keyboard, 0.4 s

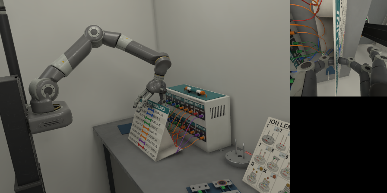R -9 451 1497, -30 95 7, -88 -25 -40, 0, tips 0 -14 158, 30 95 176, 0 8 160, -30 94 176. Base. Camera 689, -3 25 97, 99 11 0

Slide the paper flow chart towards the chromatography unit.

> d4 w2
